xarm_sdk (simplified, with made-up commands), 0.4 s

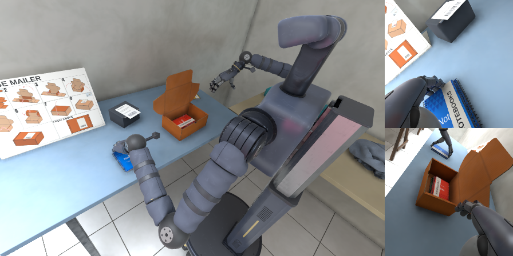R 432 -297 173, 0 0 -100, 36 93 0, 96, tips 15 -32 111, 21 125 112, 4 126 113, -13 126 109, -30 122 88. L 478 346 8, 1 1 -100, -100 9 -1, 96, tips 16 23 117, 21 -116 118, 4 -116 120, -12 -116 117, -28 -106 101. Base. Camera -30 614 703, 43 -62 -65, -73 -67 15
right.set_servo_cartesian([432.2, -297.1, 172.8, -179.9, -0.3, 158.8])
right.set_gripper_position(850)
right.move_thumb(14.8, -31.9, 110.9)
right.move_index(21.1, 124.9, 111.6)
right.move_middle(4.0, 125.8, 112.7)
right.move_ring(-12.5, 126.1, 109.0)
right.move_little(-29.5, 121.7, 87.5)
left.set_servo_cartesian([477.5, 345.9, 8.3, -179.3, 0.5, -95.2])
left.set_gripper_position(850)
left.move_thumb(15.7, 23.4, 117.0)
left.move_index(20.9, -116.1, 118.5)
left.move_middle(3.9, -115.7, 120.1)
left.move_ring(-12.4, -115.6, 116.8)
left.move_little(-28.2, -106.5, 100.9)
base.move(0.0, 0.0, 0.0)

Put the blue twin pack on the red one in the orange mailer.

right.set_servo_cartesian([433.0, -297.0, 172.5, -179.9, -0.3, 158.8])
right.move_thumb(14.4, -31.9, 110.9)
right.move_index(21.1, 125.0, 111.3)
right.move_middle(4.0, 126.4, 112.0)
right.move_ring(-12.5, 126.4, 108.7)
right.move_little(-29.6, 121.8, 87.6)
left.set_servo_cartesian([477.7, 345.8, 12.4, -179.5, 0.4, -95.2])
left.move_thumb(15.4, 4.0, 123.3)
left.move_index(20.8, -101.8, 124.1)
left.move_middle(3.9, -108.2, 121.9)
left.move_ring(-12.4, -110.9, 118.4)
left.move_little(-28.2, -107.4, 100.4)
